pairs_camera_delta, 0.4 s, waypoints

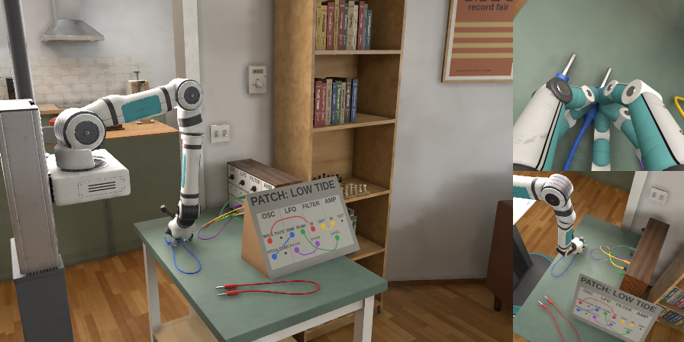R -315 264 1734, -29 50 81, 96 15 25, 8, tips 0 -11 144, 9 -4 143, 5 7 143, -6 15 144, -13 -8 144. Base. Camera 735, -1 -96 -27

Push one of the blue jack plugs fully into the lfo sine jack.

position x=+0 y=+1 z=+0 rotation rx=+0.1 ry=-0.1 rz=+0.1 grip=+7 thumb thumb_x=+0 thumb_y=-5 thumb_z=+3 index index_x=+6 index_y=-2 index_z=+3 middle middle_x=+5 middle_y=+5 middle_z=+4 ring ring_x=-3 ring_y=-2 ring_z=+3 little little_x=-2 little_y=+3 little_z=+3 | base forward=+0 left=+0 turn_left=+0.0
